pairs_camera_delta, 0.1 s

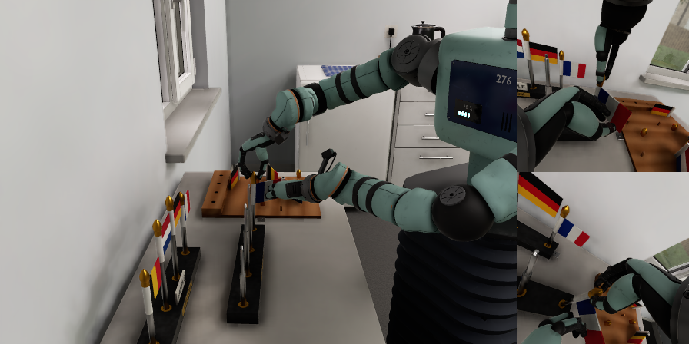R -11 6 1084, 1 92 38, -91 -15 39, 15, tips 12 25 104, 20 53 105, 5 53 105. L 54 50 1111, -15 17 97, 98 -9 16, 13, tips 13 -26 105, 18 -52 105, 4 -52 105. Base. Camera 589, -1 -92 -38

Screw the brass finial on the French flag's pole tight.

R: position x=+1 y=+0 z=+0 rotation rx=+0.0 ry=-19.0 rz=-8.1 grip=+9 thumb thumb_x=+0 thumb_y=-4 thumb_z=+0 index index_x=+0 index_y=+4 index_z=+0 middle middle_x=+0 middle_y=+5 middle_z=+0 | L: position x=+0 y=+0 z=+0 grip=+1 thumb thumb_x=+0 thumb_y=-1 thumb_z=+0 index index_x=+0 index_y=+0 index_z=+0 middle middle_x=+0 middle_y=+0 middle_z=+0 | base forward=+0 left=+0 turn_left=+0.0
